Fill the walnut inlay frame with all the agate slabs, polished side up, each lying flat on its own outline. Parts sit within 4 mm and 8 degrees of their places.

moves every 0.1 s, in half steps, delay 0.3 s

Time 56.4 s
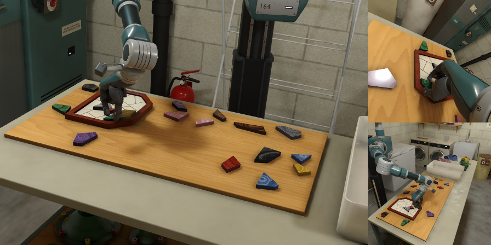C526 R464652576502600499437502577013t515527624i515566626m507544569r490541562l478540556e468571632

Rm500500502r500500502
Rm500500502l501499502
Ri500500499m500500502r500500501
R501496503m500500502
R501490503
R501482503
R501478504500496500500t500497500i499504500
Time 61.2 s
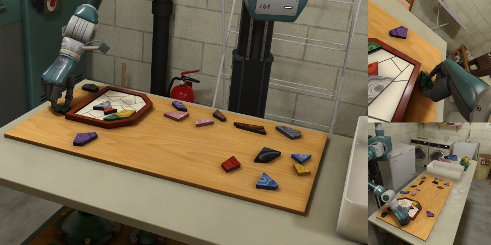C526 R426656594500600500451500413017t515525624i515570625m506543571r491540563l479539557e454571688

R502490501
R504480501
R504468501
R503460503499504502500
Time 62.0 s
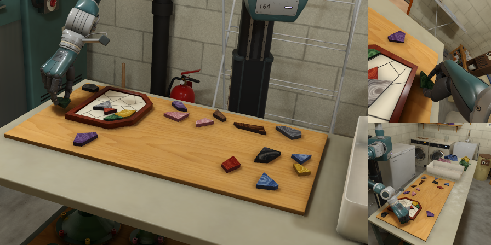C526 R426648594500600499448499415016t515525624i516570625m506543568r490541561l479540555e455571692

R525492515499576502500e499508478
R528496516499590502500
R532498517500598500500
R533500520500602500500
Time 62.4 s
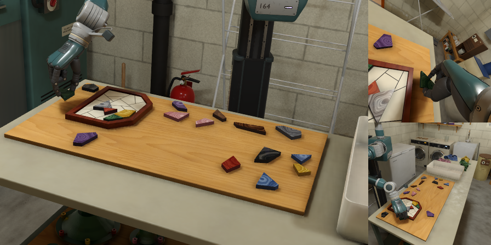C526 R429645597500600500419500442016t515525624i516570625m506543568r490541561l479540555e454571692

R533500522500604500500
R531500521502604501500
R533500522503604499500
R533500522503604499500
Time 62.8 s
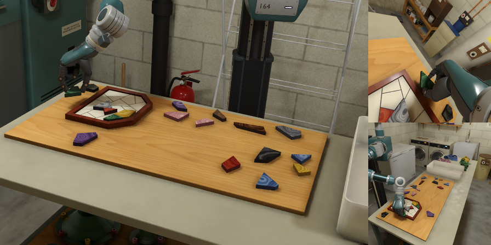C526 R436645601499600499401500511016t515525624i516570625m506543568r490541561l479540555e454570678

R533498522500604500500
R535498522500604500500e508496450
R534500524501604498500e507496460
R533500522501604498500e506498475
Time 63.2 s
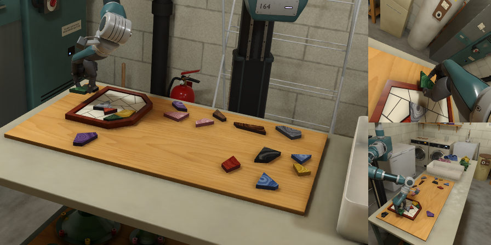C526 R442645605499600500435499576016t515525624i516570625m506543568r490541561l479540555e455569663

R533500522501602498500t502504500m500501499r500500499l500500499e503502491
R533500522499598497500
R529502520498592499500
R526504517498578499500
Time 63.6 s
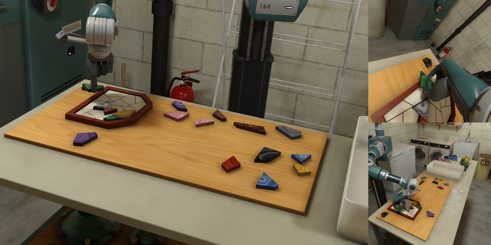C526 R448645609499600501504499600017t515525624i516570625m506544568r490541561l479540555e456569658

R521508513499562497500
R516512510501542498500
R509512505500524500500t499504499
R505510504498512499500
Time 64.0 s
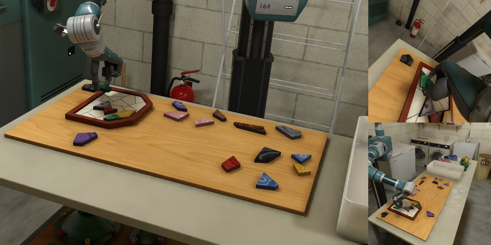C526 R453646612500600501558499582017t516525625i516570625m506544568r490541560l478540555e455570663

R503506505
R503502503
hold
hold
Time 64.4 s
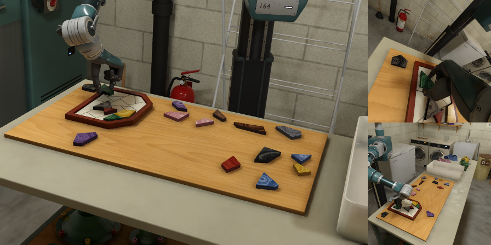C526 R454648613500600501567499574017t515526624i516570625m506544568r490541560l478540555e455570665

R501498503
R501498503
R501500503
R501504498
R501510498
R502512501
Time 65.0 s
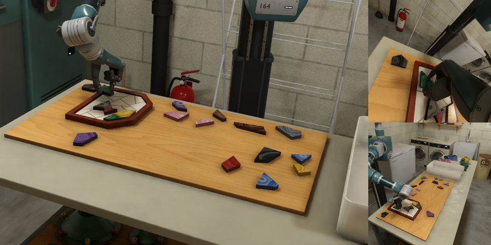C526 R454649613500600500567499574017t515526624i516570625m506544568r490541560l478540555e455570664

R501512503
R499512502
R500510500
R500506500
